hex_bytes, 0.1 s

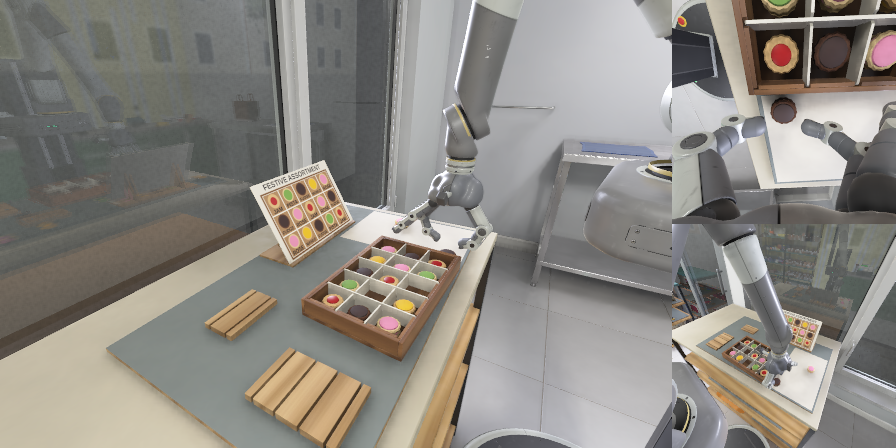R 265 361 694, 0 100 0, -77 0 64, 43, tips 0 -34 158, 30 124 157, 0 32 160, -30 125 157. Base. Camera 414, 0 41 91, 100 1 0

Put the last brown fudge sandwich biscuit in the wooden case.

80680081C800800800B73800800800800800800800800800800800800800800800
